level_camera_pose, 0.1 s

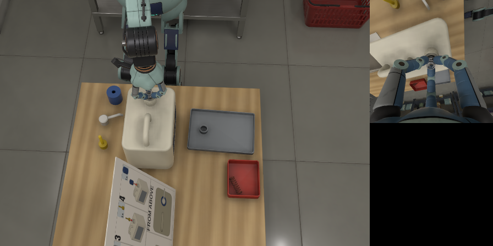R -112 1100 651, -1 100 1, 77 0 64, 13, tips 0 -15 146, 12 6 146, -13 7 146. Camera 1310, 0 89 45, 100 1 0
R472775413499600501577500564013t500500500i500500500m500500500

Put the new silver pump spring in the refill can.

R472775413499600501577500564000t500502499i497499499m502498499
